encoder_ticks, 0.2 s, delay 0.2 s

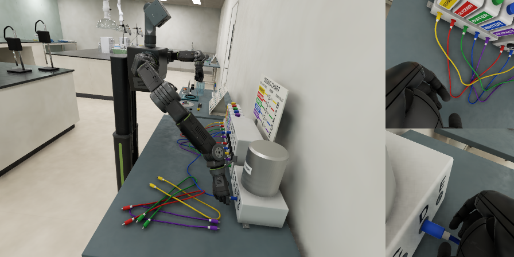R joints 72 61 -121 63 -126 34 -39, 524 -561 38, 41 19 -89, -1 -98 -21, 11, tips 15 23 90, 14 56 92, 5 37 62, -8 34 55, -18 33 50. L joints 111 97 -105 129 -57 74 -90, 330 240 367, -27 -91 -32, -43 -18 88, 10, tips 15 -23 91, 14 -56 92, 5 -36 62, -9 -34 55, -18 -33 50. Torso joints 871. Base. Camera 362 -1207 628, -2 91 -41, 99 6 9
2864,2736,674,2767,618,2431,1602,11,15,23,90,14,56,92,5,37,62,-8,34,55,-18,33,50,3313,3152,858,3520,1398,2888,1028,10,15,-23,91,14,-56,92,5,-36,62,-9,-34,55,-18,-33,50,871,0,0,2048

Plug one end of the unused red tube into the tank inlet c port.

2914,2860,679,2958,519,2482,1648,11,14,22,91,14,56,92,5,37,63,-8,33,55,-17,33,50,3313,3154,859,3521,1398,2889,1029,10,15,-23,90,14,-56,92,5,-36,62,-9,-34,55,-17,-33,49,871,0,0,2048
